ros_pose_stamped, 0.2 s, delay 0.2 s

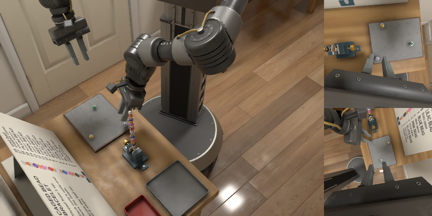R 424 -160 244, 19 36 -91, 88 -47 0, 25. L 463 -3 83, 30 -24 -92, -71 -70 -4, 24. Base. Camera 1091 430 1045, -57 -26 -78, -41 91 0
right_pose: {position: {x: 0.4244, y: -0.1602, z: 0.2439}, orientation: {x: -0.838, y: -0.504, z: -0.178, w: 0.107}}
right_gripper: {position: 0.0252}
left_pose: {position: {x: 0.4625, y: -0.0033, z: 0.0830}, orientation: {x: 0.903, y: -0.381, z: 0.188, w: 0.055}}
left_gripper: {position: 0.0245}
base: {forward: 0.0000, left: 0.0000, turn_left: 0.000}

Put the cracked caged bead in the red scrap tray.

right_pose: {position: {x: 0.4244, y: -0.1599, z: 0.2436}, orientation: {x: -0.839, y: -0.504, z: -0.178, w: 0.107}}
left_pose: {position: {x: 0.4594, y: -0.0059, z: 0.0528}, orientation: {x: 0.921, y: -0.329, z: 0.198, w: 0.066}}
base: {forward: -0.0001, left: 0.0000, turn_left: 0.000}
